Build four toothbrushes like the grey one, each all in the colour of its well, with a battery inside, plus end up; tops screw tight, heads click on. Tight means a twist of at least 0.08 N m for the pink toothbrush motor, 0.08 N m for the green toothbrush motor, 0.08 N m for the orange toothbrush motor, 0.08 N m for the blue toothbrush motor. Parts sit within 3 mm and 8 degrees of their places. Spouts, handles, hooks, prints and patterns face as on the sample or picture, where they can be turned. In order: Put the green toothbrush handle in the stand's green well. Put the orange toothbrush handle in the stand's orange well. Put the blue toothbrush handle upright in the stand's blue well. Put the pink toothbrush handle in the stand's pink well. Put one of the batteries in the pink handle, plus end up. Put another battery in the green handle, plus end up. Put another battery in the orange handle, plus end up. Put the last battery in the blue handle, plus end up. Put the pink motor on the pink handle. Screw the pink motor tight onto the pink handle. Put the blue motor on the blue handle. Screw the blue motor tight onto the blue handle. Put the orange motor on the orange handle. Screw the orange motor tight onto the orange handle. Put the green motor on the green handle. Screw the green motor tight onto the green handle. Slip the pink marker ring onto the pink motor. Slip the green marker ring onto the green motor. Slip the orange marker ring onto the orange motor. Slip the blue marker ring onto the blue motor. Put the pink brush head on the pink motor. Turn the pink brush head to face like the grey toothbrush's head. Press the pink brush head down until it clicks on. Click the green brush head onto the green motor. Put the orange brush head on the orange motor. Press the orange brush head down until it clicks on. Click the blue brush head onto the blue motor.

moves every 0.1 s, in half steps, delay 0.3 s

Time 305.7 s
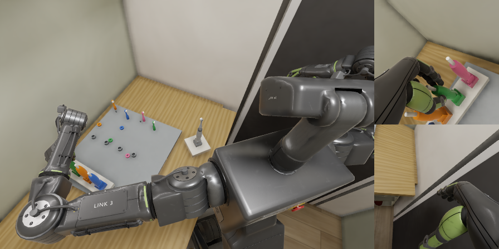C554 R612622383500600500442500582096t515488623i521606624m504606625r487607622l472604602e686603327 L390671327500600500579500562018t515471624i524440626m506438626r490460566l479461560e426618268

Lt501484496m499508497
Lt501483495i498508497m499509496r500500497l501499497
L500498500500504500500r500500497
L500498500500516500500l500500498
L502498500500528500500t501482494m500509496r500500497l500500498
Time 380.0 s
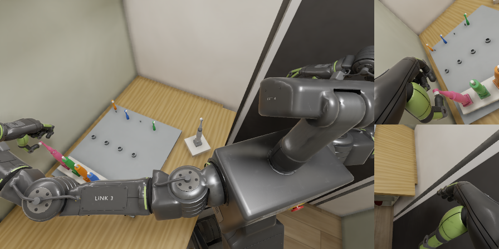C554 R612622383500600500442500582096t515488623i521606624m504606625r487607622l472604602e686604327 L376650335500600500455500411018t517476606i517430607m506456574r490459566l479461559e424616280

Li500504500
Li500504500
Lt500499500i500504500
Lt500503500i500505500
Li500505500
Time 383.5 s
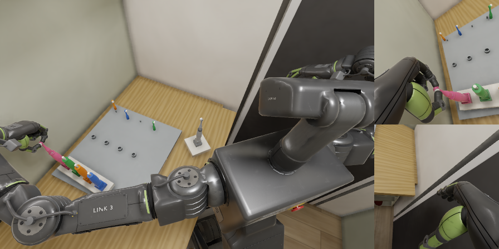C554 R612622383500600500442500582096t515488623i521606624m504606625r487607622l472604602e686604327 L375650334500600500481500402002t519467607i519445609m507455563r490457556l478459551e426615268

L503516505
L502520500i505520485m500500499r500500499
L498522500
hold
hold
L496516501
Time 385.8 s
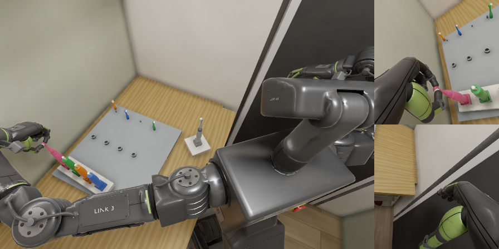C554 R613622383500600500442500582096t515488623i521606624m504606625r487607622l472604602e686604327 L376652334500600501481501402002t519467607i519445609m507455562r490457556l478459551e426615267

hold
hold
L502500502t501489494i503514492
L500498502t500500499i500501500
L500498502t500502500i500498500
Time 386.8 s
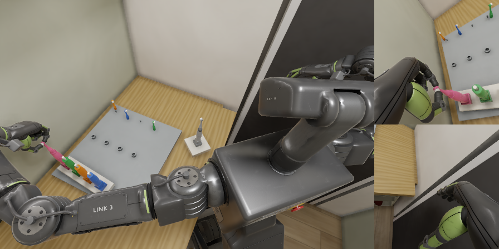C554 R612622383500600500442500582096t515488623i521606624m504606625r487607622l472604602e686604327 L375651335500600500481500402007t519470607i518442609m507455562r490457556l478459551e426615268

L539466524500480502500i500501500m500500505l500500502
L566488541500472502500r500500502l500500502
L589514553500464500500m500499502
L600534560500458500500r500500502
L605544565500456500500r500500502l501500502
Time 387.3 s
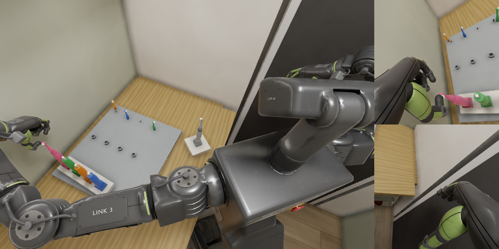C554 R612622383500600500442500582096t515488623i521606624m504606625r487607622l472604602e686604327 L381645338499600499492499400015t517474606i517432607m507457572r490460561l478461556e427612262

L605546567502456498500r500500502
L605546567502456498500r500500502
L605546565502456500500l500500501
L603546565500456500500r500500501
L601546565500454500500
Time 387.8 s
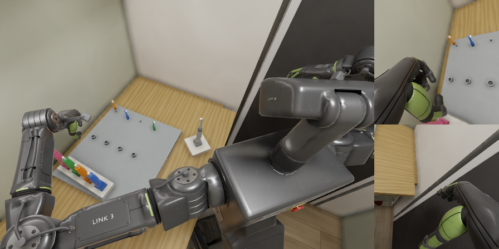C554 R612622383500600500442500582096t515488623i521606624m504606625r487607622l472604602e686604327 L408656355500600499530499405015t517474606i517432608m507456574r490460565l479461559e428611259

L599544564502454500500e488560612
L599546564502454500500e499564623
L599544564502456500500e515568638
L601548563500456500500e532570645
L596546560500456500500
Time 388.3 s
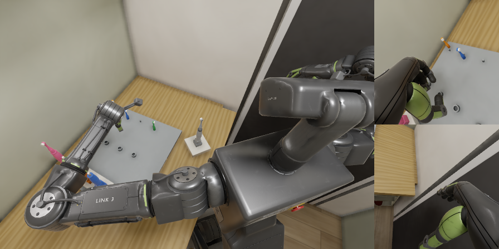C554 R612622383500600500442500582096t515488623i521606624m504606625r487607622l472604602e686604327 L436668372500600500566500425015t517474606i517432608m507456574r490460566l479461559e425626284

L590548555500460500500
L569548539500470500500
L543540523500480500500
L519522509500490500500
hold
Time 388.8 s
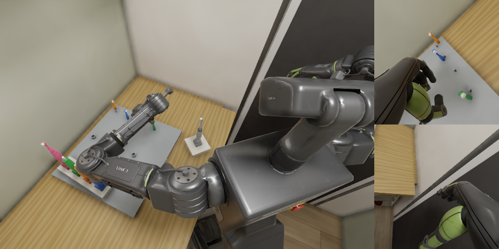C554 R613622384500600500442500582096t515488623i521606624m504606625r487607622l472604602e686604328 L461682388500600500589500455015t517474606i517432608m507456574r490460566l479461559e437642317

hold
L498498498500500500500
L500500498500498500500t500495500i500505500
L499508496502488500500
L497518493502478500500
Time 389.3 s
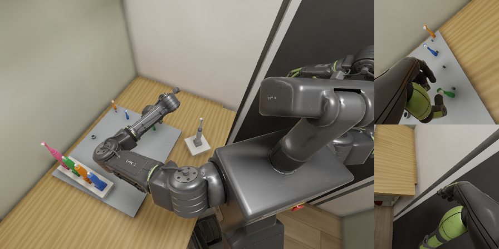C554 R612622384500600500442500582096t515488623i521606624m504606625r487607622l472604602e686604327 L465686390500600500592500461015t517474606i517432608m507456574r490460566l479461559e440645321

L497520495502480500500i500505500
L498518498502488500500t500499500i500505500
Lt500498500i500505500
Lt500497500i500505500
L498498498t500497500i500505500
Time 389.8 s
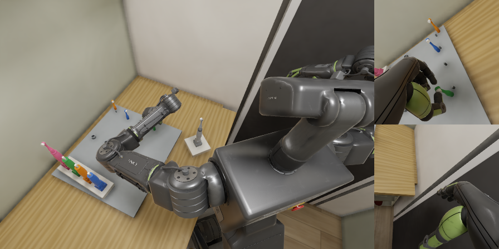C554 R613622384500600500442500582096t515488623i521606624m504606625r487607622l472604602e686604327 L465690389500600501596500474007t517469606i518438608m507456574r490460566l479461559e442648322

Lt501496500i501505500
Lt501497498i501504497r500500499
Lt501492495i502508494m500500497r500500497l501499498
Lt501488492i502512491
Li502511493m500500497r500500497l501500497
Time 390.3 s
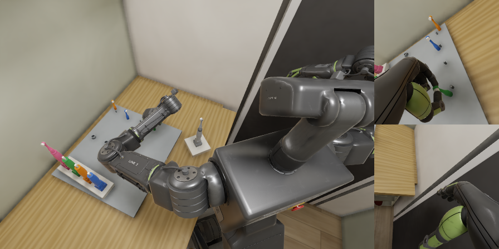C554 R613622384500600500442500582096t515488623i521606624m504606625r487607622l472604602e686604327 L465691389500600501597501474002t517467607i518444609m507456574r490460566l479461559e443648322

Lt502487494i501513492m500500497r500500497l500500497
Lm500500497
Li498513492m500500497r500500497l500500498
Lm500500497r500500497l501499498
L497500495
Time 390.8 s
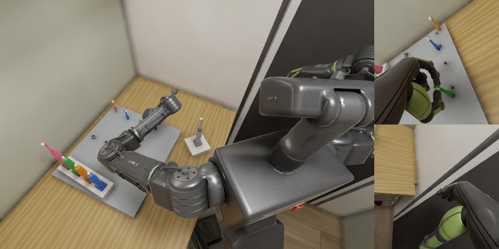C554 R613622384500600500442500582096t515488623i521606624m504606625r487607622l472604602e686604327 L465691389500600501597501474000t517465606i522444608m507456569r490460561l479461556e443648322

Lt503487493m500500497r500499497l500499498
hold
hold
L498470498500506500500m500499498r499499499l500499499e492482501
L499438496500514500500e482464499
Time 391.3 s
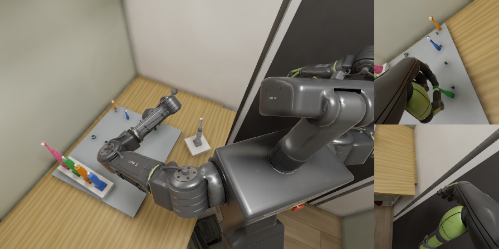C554 R613622384500600500442500582096t515488623i521606624m504606625r487607622l472604602e686604327 L464691389500600501597501474001t517466606i519444608m507456565r490459558l479459553e442648321

L495406495500528502500
L489388490498542502500r500498499
L482378483498548502500
L472378475500550502500
L454392460500550502500
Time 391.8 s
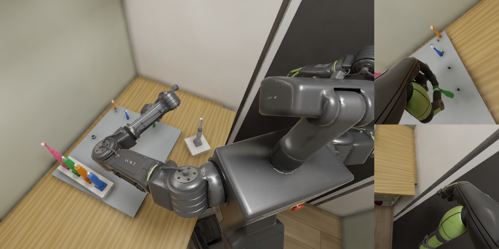C554 R613622384500600500442500582096t515488623i521606624m504606625r487607622l472604602e686604327 L464676389499600501592501460001t517466606i519444608m507455563r490458556l478458551e437639319

L436412445500550502500
L418440430502552502500e461446350
L407464420502552502500
L404478416500550502500
L404480416500550502500
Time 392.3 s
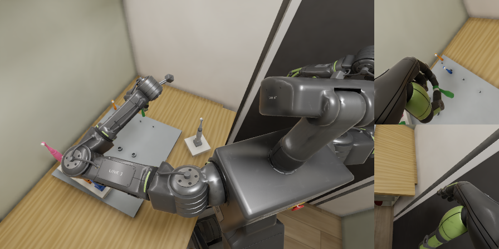C554 R613622384500600500442500582096t515488623i521606624m504606625r487607622l472604602e686604327 L452648379497600501563503423001t517466606i519444608m507455563r490457556l478458551e425623294

L406480418502550502500
L403480420504550503500
L401480420504552503500e535464419
L401480420504552501500e524486449
L403482420502552500500e509500481
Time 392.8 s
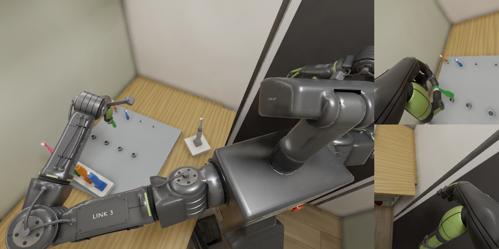C554 R612622383500600500442500582096t515488623i521606624m504606625r487607622l472604602e686604327 L426642357496600504522505402001t517466606i519444608m507455563r490457556l478458551e430608254

L405486420502552502500e498510502
L411498425502550502500
L419512435502546500500
L446532455502536500500
L473542478500524502500
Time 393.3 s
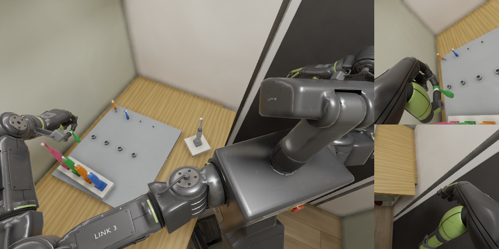C554 R612622383500600500442500582096t515488623i521606624m504606625r487607622l472604602e686604327 L399638335497600509476508403001t517466606i519444608m507455563r490457556l478458551e432608250

L491528493
L500508498500504502500
Lt504487494
hold
hold
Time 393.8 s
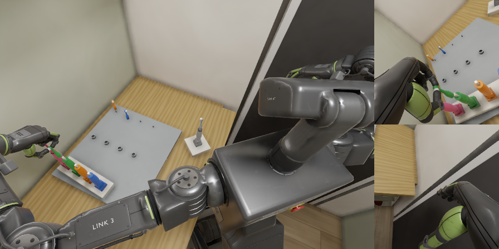C554 R612622383500600500442500582096t515488623i521606624m504606625r487607622l472604602e686604327 L389645326499599511454509412001t517466606i519444608m507455563r490457556l478458551e430610254

hold
L501498504
L503498505
hold
L502498502
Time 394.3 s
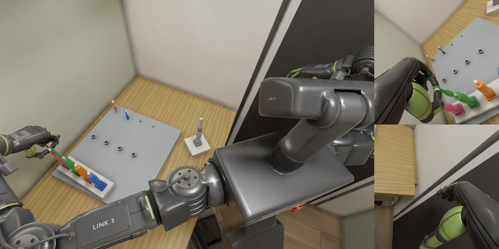C554 R612622383500600500442500582096t515488623i521606624m504606625r487607622l472604602e686604327 L389645326499599511454509412002t518466607i519444608m507455563r490457556l478458551e430610254

hold
hold
L504500503496502499500
L505502505488508500500
L503506507488508500500
L501508504494504501500
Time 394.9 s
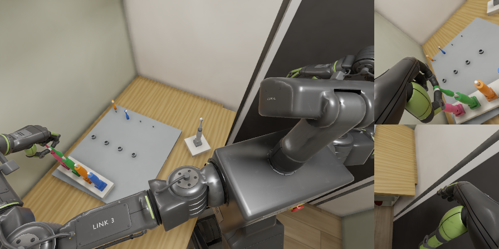C554 R612622383500600500442500582096t515488623i521606624m504606625r487607622l472604602e686604327 L389645327499599510453508412002t518466607i519444608m507455563r490457556l478458551e430610254

L502510500
L502510498
L502510500
L502508502
L502512502
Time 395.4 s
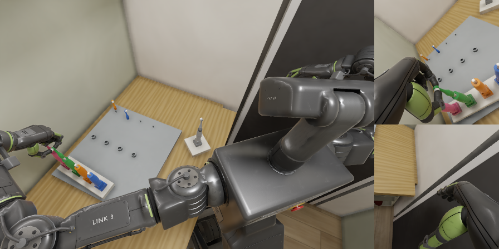C554 R612622383500600500442500582096t515488623i521606624m504606625r487607622l472604602e686604327 L390648327499600504450503414002t518466607i519444608m507455563r490457556l478458551e429611257

L500514500
hold
hold
hold
hold
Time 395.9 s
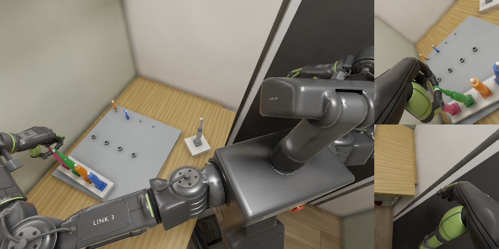C554 R613622383500600500442500582096t515488623i521606624m504606625r487607622l472604602e686604327 L390650327498600505450503414002t518466606i519444608m507455563r490457556l478458551e429611257

L502504502500498500500t502484492i503516490
L502506502500494500500t503478487i505521485
L500510500t503477486i505521483
L500514500498498500500i505522483
L498520500
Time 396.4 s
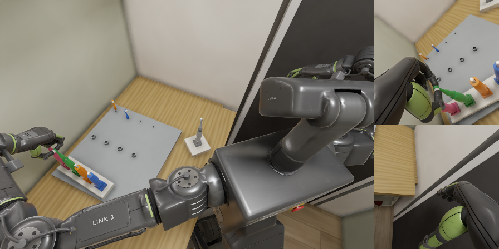C554 R612622383500600500442500582096t515488623i521606624m504606625r487607622l472604602e686604327 L390650327499600505452504413002t518466606i519444608m507455563r490457556l478458551e429611256

L498524500
L496526497
L496528497t503476485i505522484
hold
L496524501
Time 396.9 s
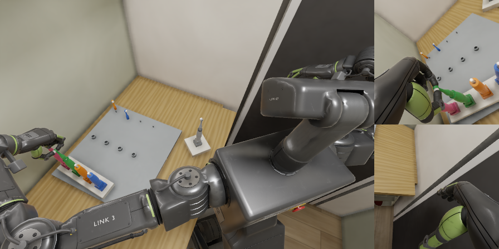C554 R613622383500600500442500582096t515488623i521606624m504606625r487607622l472604602e686604327 L390651327498600506453504412002t518466606i519444607m507455563r490457556l478458551e430610255

L497514504
L497506504
L497504504
hold
hold
